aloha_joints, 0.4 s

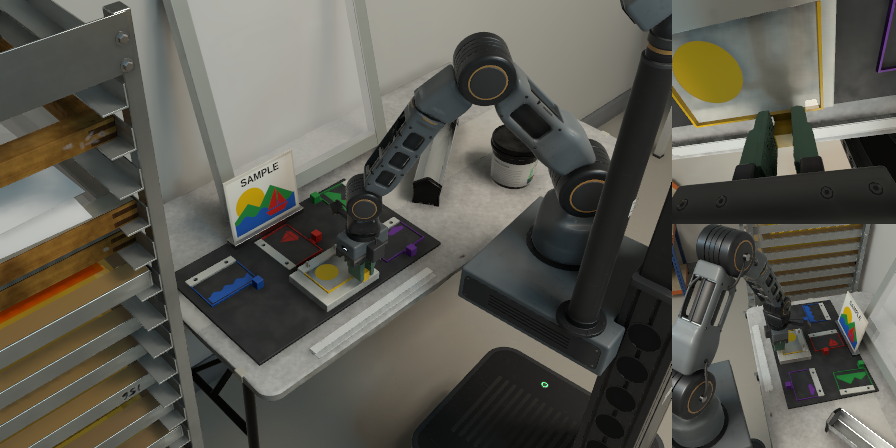R joints -41 37 115 0 29 47, 368 269 63, 0 0 -100, -11 -99 0, 17. Torso joints 477. Base. Camera -364 1212 1206, 49 -58 -65, -76 -65 1
[-0.716, 0.643, 2.000, 0.006, 0.500, 0.822, 0.18, 0.477, 0.000, 0.000, 0.000]

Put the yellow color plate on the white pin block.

[-0.716, 0.679, 1.992, 0.008, 0.472, 0.820, 0.00, 0.477, 0.000, 0.000, 0.000]
